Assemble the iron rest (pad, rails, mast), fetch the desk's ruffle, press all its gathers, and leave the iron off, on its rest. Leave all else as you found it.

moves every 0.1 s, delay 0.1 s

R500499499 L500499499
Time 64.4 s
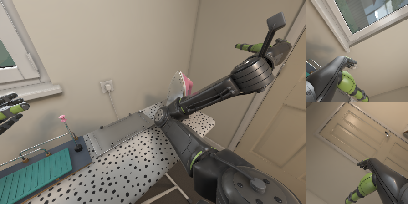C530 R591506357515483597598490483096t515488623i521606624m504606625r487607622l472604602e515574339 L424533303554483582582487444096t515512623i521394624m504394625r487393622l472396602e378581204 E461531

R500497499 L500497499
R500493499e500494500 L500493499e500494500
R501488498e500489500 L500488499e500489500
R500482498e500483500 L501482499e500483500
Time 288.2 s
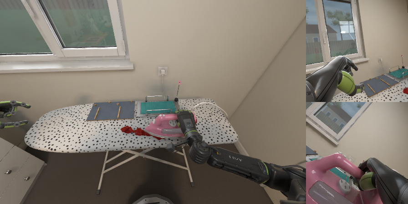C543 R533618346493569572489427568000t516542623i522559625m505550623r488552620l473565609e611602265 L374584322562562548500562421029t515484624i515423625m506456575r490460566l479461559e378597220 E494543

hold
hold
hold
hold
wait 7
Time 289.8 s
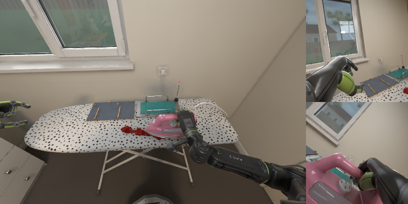C543 R533616345493569572489428569000t515540624i521558624m505549623r488552620l473565609e611602265 L374584322562562548500561421029t515484624i515423625m506456575r490460566l479461559e378597220 E494543

R497457505502499499500t502524489i499489496m500497498
R490462517i499491497m500498499l500499500e489496525
R482475530501501500500t502523490l500498500e477503533
R478484540e469505535
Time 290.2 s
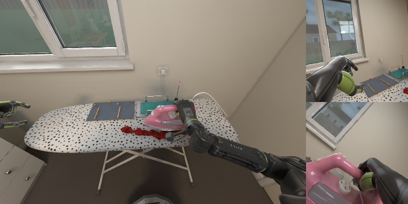C543 R529602354494568573488427567000t515541623i521557624m504549622r488552619l472564609e606601276 L374584322562562548500562421029t515484624i515423625m506456575r490460566l479461559e378597220 E494543

R476487543500501500500e467503534
R479489543500501500500i499489496l501498499e469500530
R483490543e472497528
R488491543e475494524
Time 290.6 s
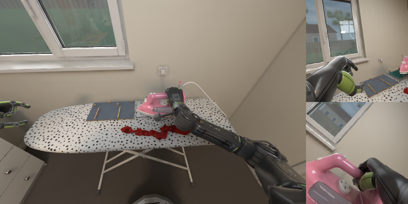C543 R520599373495568573489427568000t516541623i521557624m504549622r488552619l473563608e593601288 L375584321562562548500561421029t515484624i515423625m506456575r490460566l479461559e378597219 E494543

R492493540e478493521
R495494532e483493516
R497495521500500500500e488495511
R499495509e493496507
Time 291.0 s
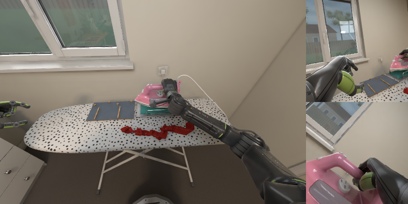C543 R517599387495568573490427568000t516541623i520557624m504548622r488551619l473562608e587600293 L375584321562562548500561421029t515484624i515423625m506456575r490460566l479461559e378597219 E494543

R500495501e498498503
Re499499502
hold
hold
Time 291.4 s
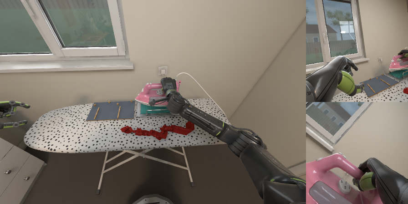C543 R517599389495568573490427568000t516541623i520557624m504548622r488551619l473562608e585599295 L375584321562562548500561421029t515484624i515423625m506456575r490460566l479461559e378597219 E494543

hold
hold
hold
hold
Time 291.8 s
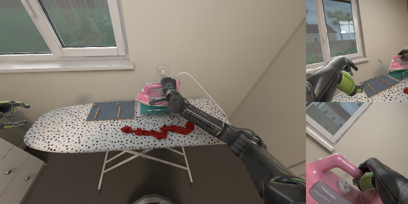C543 R517599389495568573490427568000t515541623i520557624m504548622r488551619l473562608e585599295 L375584321562562548500561421029t515484624i515423625m506456575r490460566l479461559e378597219 E494543

hold
hold
R502499497500498499500
R502504496500496499500
R502510496
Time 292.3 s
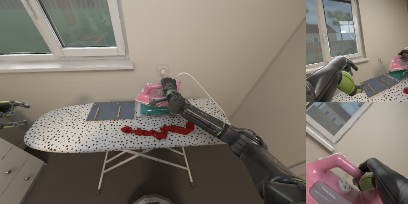C543 R517600389494568573488427567000t515541623i520557624m504548622r488551619l473562608e586599295 L375584321562562548500561421029t515484624i515423625m506456575r490460566l479461559e378597219 E494543

R502513497
R501515498e499505496
R500515498i500489496m500499500e498505496
R501513498e498505496
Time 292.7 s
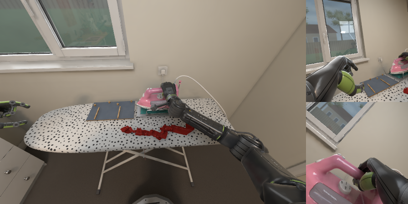C543 R517608388493568573486427567000t515541623i521557624m504548622r488551619l473562608e586602292 L375584321562562548500561421029t515484624i515423625m506456575r490460566l479461559e378597219 E494543

R501510497499499501500e498505497
R501506497e499503498
R501505497e498502499
R501502498500500500500e498501500
